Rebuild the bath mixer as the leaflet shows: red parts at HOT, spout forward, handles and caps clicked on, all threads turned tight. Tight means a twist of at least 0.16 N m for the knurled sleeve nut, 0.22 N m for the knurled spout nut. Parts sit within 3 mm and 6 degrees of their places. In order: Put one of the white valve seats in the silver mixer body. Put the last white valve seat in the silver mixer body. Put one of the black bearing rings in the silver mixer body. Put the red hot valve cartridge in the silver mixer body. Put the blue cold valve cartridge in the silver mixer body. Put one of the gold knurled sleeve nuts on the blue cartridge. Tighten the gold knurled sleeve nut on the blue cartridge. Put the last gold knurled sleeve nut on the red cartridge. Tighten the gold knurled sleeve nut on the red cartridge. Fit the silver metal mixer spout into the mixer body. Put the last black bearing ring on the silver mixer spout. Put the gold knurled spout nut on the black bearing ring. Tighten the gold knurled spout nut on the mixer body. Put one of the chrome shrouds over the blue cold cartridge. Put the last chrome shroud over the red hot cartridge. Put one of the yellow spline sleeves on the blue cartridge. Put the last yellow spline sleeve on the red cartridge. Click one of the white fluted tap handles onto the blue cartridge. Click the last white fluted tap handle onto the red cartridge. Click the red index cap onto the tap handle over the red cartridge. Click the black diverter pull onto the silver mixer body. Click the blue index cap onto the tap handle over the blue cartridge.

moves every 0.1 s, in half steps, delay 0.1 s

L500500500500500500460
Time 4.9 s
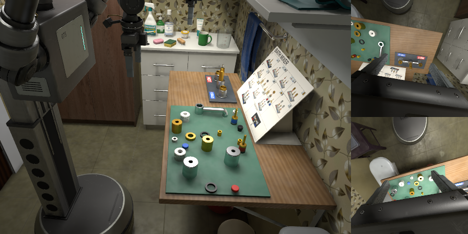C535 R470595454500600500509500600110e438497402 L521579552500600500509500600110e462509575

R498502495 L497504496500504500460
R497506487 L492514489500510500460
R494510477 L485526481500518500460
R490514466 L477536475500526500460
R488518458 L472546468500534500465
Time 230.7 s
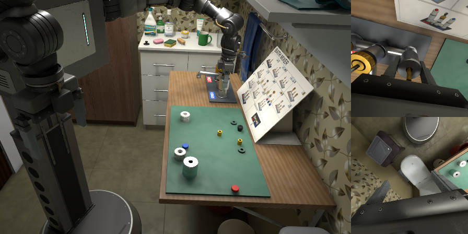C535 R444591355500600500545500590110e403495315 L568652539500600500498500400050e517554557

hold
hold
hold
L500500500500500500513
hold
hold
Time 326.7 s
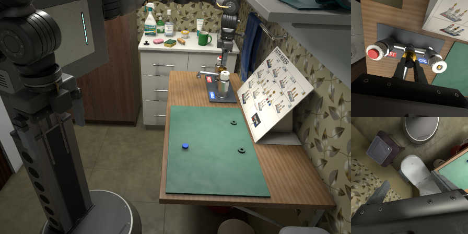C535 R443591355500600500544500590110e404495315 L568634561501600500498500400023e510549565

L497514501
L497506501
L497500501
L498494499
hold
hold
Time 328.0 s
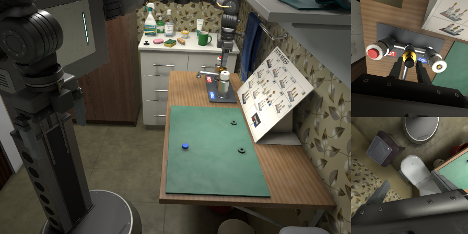C535 R444591355500600500544500590110e404495315 L568634561500600500498500400036e510549565

L500488500
L499476497
L495466488
L489464474e492482507
L478474451e487480512
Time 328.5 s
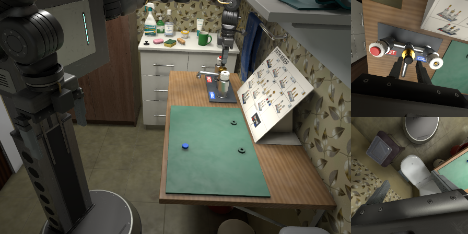C535 R444591355500600500544500590110e404495315 L568629560500600500498500400036e510548566

L470488431e487486512
L460504415500500500500
L454516405
L450526400
L449532398
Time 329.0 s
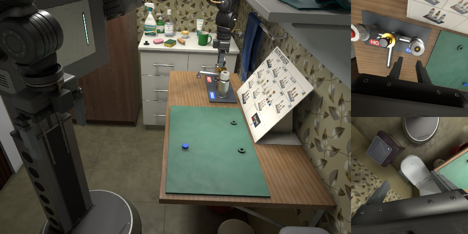C535 R444591355500600500544500590110e403495315 L559629541501600501498501400036e507546568

L447534397
L448534400499500502504e525502472
L448536400e531500466
L448536400e536502455
L448536400e540506448
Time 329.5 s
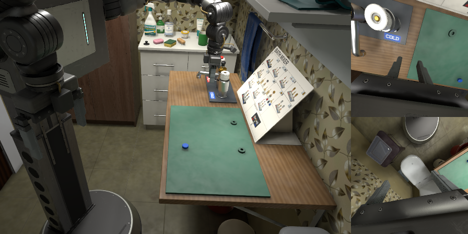C535 R444591355500600500544500590110e404495315 L546637516500600501498501400040e512547563

L447536401
L448534400
L448536400498500499500
L450532399
L450532399e542516405
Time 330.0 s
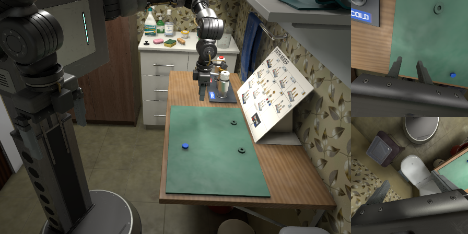C535 R444591355500600500544500590110e404495315 L534646492501600500498500400040e523550547

L451528397
L454528396
L458524393
L459522394
L464520394
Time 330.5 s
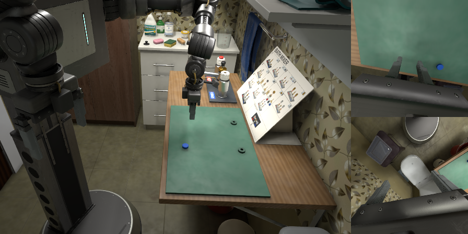C535 R444591355500600500544500590110e403495315 L523653466501600500498500400040e532555521

L470516395e506514386
L477512403e500508394
L484508416
L493506438500498500500
L498502454
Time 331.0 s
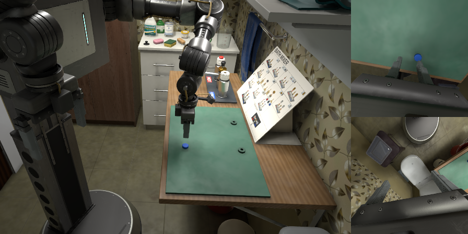C535 R444591355500600500544500590110e404495315 L517656442501600500499500400040e534559495

L500502473
L501500485
hold
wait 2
L500500500
hold
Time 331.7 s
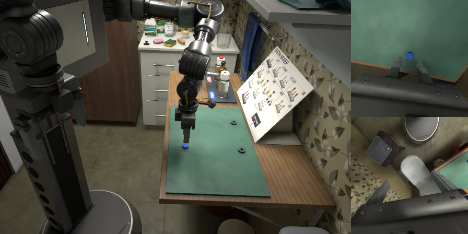C535 R444591355500600500544500590110e403495315 L517656437500600500499500400040e533559488

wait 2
L500516500
L500530500
L500542500
L500542500
L499534502
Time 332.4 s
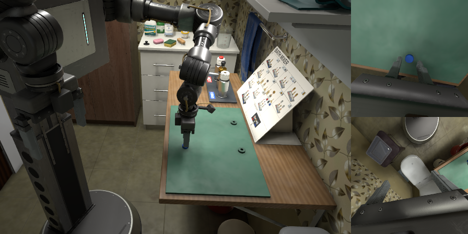C535 R444591355500600500544500590110e403495315 L517662437500600500499500400040e532563488

L499522502
L500510500
hold
L500500500
L500500500500500500475
hold
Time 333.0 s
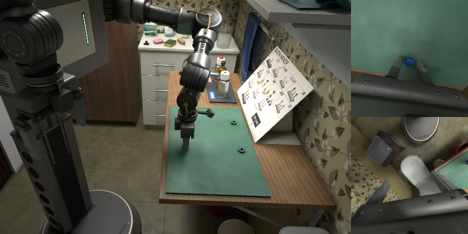C535 R444591355500600500544500590110e403495315 L517666437500600500499500400040e532567487

hold
hold
hold
hold
L499496502
L501484503
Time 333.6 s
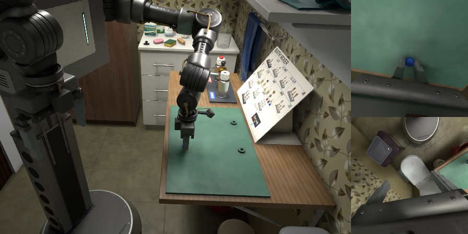C535 R444591355500600500544500590110e403495315 L517666437500600500499500400023e532567487

L503470508
L510462521
L516460539
L528464564
L537468582e508466591
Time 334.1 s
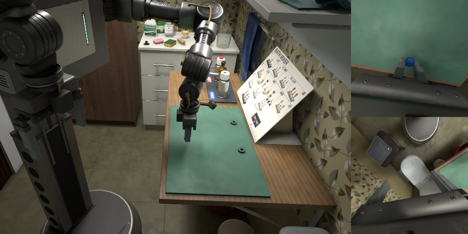C535 R444591355500600500544500590110e403495315 L519659442501600500499500400023e533562492

L543474596e502468602
L543476600e497468604
L545474601
L544474599
L545470597500502500500
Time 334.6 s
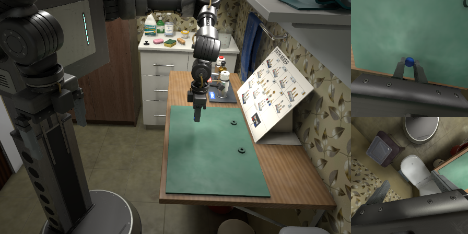C535 R444591355500600500544500590110e403495315 L530652466501600500499500400023e533555516

L544470599
L543468600
L542466598
L544464599e463474582
L544462599
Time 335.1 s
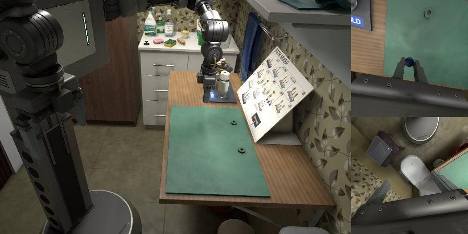C535 R444591355500600500544500590110e403495315 L541644490500600500498500400023e526550541

L543462596
L543464596
L545462597
L545462597
L544464594
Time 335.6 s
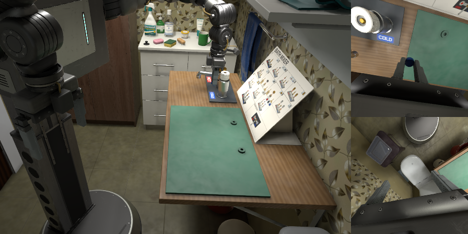C535 R444591355500600500544500590110e404495315 L551635514500600500498500400023e516546557

L542470591
L537478582
L534486571e490494511
L526494556e496494504
L519498541e496496504
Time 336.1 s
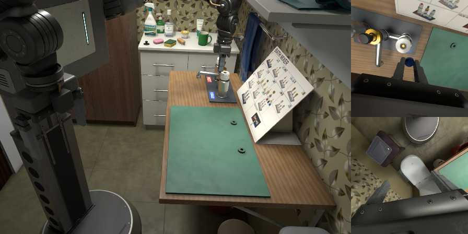C535 R444591355500600500544500590110e404495315 L561629535500600500498500400023e511545564

L511500523
L505500512
hold
L499500502
hold
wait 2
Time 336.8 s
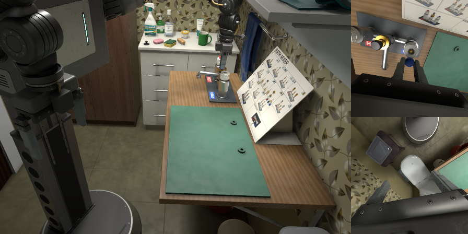C535 R444591355500600500544500590110e404495315 L563629539500600500498500400023e510544565

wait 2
L509500500
L516502499
L523504498
L523508498
L516514499
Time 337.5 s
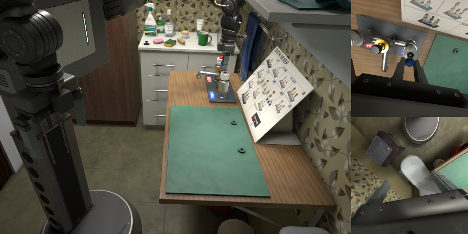C535 R444591355500600500544500590110e404495315 L566630539500600500498500400023e512544562

L509518500
L502518501
L500514500
L500508500
hold
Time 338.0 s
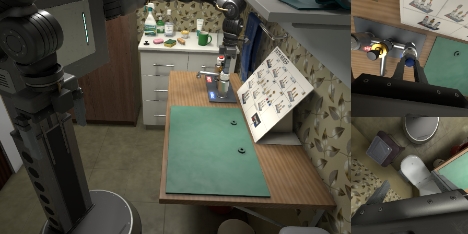C535 R444591355500600500544500590110e404495315 L568634539500600500498500400023e514546560

hold
hold
L500504500
L500510500
L500514500
L500516500
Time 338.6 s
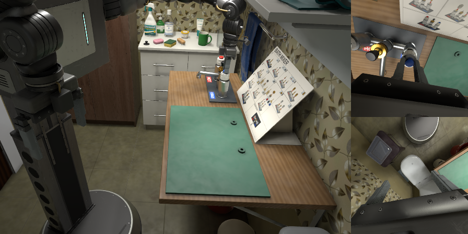C535 R444591355500600500544500590110e404495315 L568634539500600500498500400023e514546560

L500516500
hold
L501510503
L501504503
L501500503
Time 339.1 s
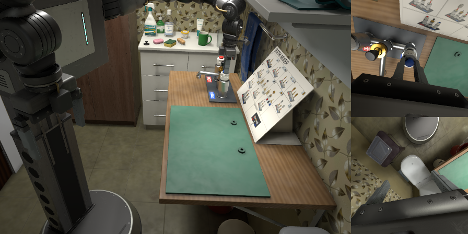C535 R443591355500600500544500590110e404495315 L568634539501600501498501400023e514546560

L500496500
L500494500
hold
hold
L498498499
L498500499500500500514
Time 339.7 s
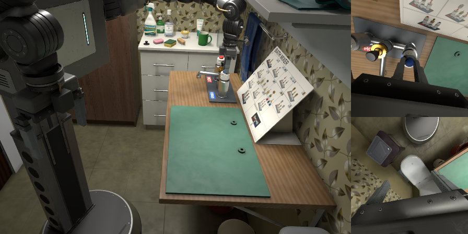C535 R444591355500600500544500590110e403495315 L568634539500600500498500400023e514546560

hold
hold
hold
L500498500
L496484494
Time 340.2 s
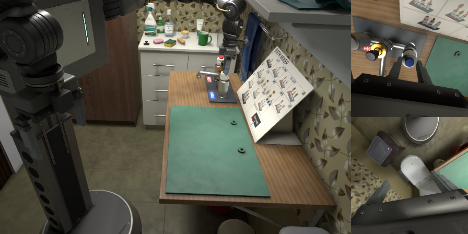C535 R444591355500600500544500590110e404495315 L568634539500600500498500400037e514546560

L489470481
L474468458
L461476435
L451496415e503490495
L447514406500500500533
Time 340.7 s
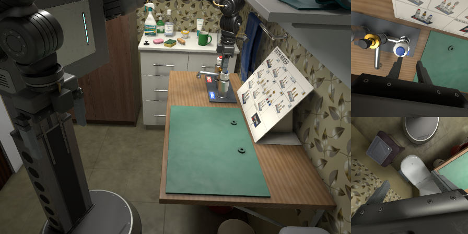C535 R444591355500600500544500590110e404495315 L562629530501600500498500400037e513544561

L445530405
L448536408
L453538420
L462536434
L472530450
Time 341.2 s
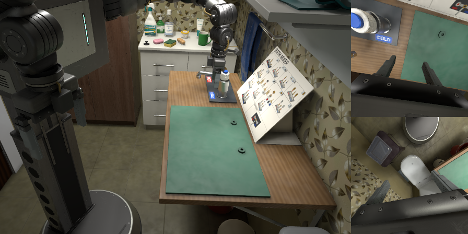C535 R444591355500600500544500590110e403495315 L550636508501600501498501400070e517545555

L479524462
L488516480
L494508490
L497504496
hold
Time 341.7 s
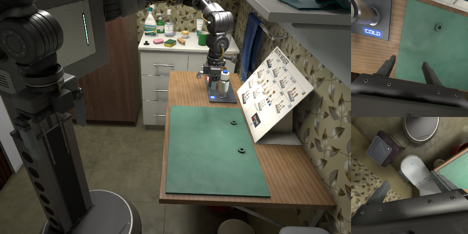C535 R444591355500600500544500590110e403495315 L546641501501600500498500400070e521548551

hold
hold
hold
hold
hold
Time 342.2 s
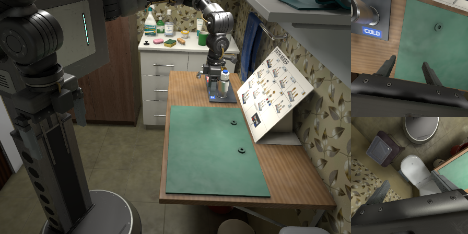C535 R444591355500600500544500590110e403495315 L546641501500600500498500400070e521548551

hold
hold
hold
hold
hold
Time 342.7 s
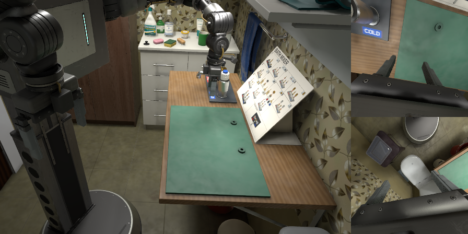C535 R444591355500600500544500590110e403495315 L546641501500600500498500400070e521548551

done
